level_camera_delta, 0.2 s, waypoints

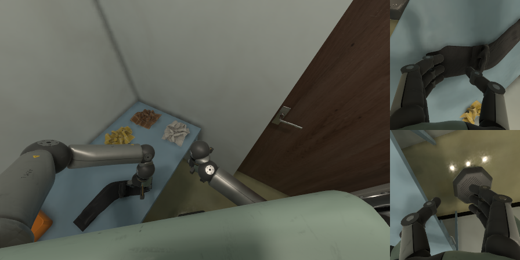R 18 714 249, 0 100 0, 79 0 -62, 57, tips 0 -38 145, 23 36 147, 0 36 147, -23 36 147. L -305 811 205, -40 92 -5, -91 -40 -12, 41, tips 0 29 145, 23 -31 147, 0 -29 147, -23 -30 146. Base. Head -9 54. Camera 1658, 0 81 58, 100 0 0

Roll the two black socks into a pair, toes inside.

R500500500500500500501t500500500i500501500m500500500r500500500 L479492497501500492492t500497500i500505500m500504500r500505500 B500500500
